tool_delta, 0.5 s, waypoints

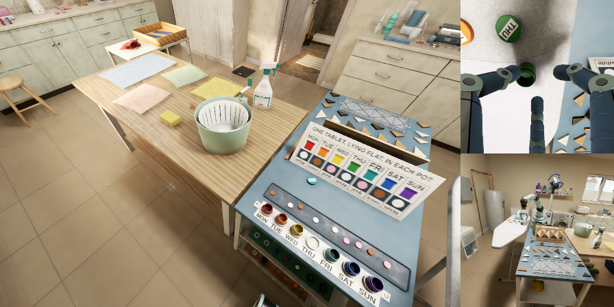R 719 487 107, -2 100 -1, -35 0 94, 46, tips 0 -31 146, 27 15 146, -27 16 146. Base. Camera 665, 0 77 64, 100 0 0

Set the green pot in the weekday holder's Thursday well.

R473493502500499500501t500500500i500500500m500500500 B500500500
